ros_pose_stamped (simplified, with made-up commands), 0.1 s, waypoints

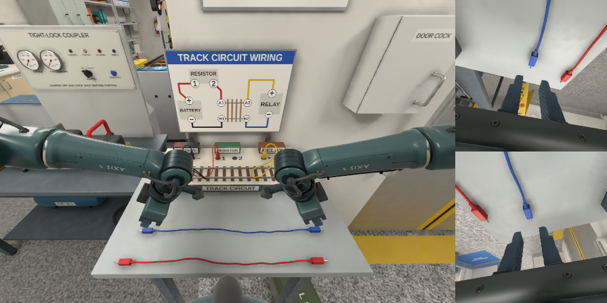R 388 -236 895, 0 -52 -86, 100 -1 1, 26. L 383 213 899, 1 53 -85, -100 -2 -2, 26. Base. Head 0 37. Camera 117 0 1318, 80 0 -60, 0 -100 0
right_pose: {position: {x: 0.3883, y: -0.2363, z: 0.8953}, orientation: {x: 0.685, y: 0.677, z: -0.187, w: 0.193}}
right_gripper: {position: 0.0258}
left_pose: {position: {x: 0.3825, y: 0.2128, z: 0.8991}, orientation: {x: -0.690, y: 0.670, z: 0.189, w: 0.199}}
left_gripper: {position: 0.0258}
base: {forward: 0.0000, left: 0.0000, turn_left: 0.000}
head: {pan: 0.001, tilt: 0.644}

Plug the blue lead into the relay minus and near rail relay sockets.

right_pose: {position: {x: 0.3879, y: -0.2357, z: 0.8903}, orientation: {x: 0.678, y: 0.679, z: -0.199, w: 0.198}}
left_pose: {position: {x: 0.3824, y: 0.2144, z: 0.8895}, orientation: {x: -0.679, y: 0.675, z: 0.202, w: 0.207}}
head: {pan: -0.006, tilt: 0.640}
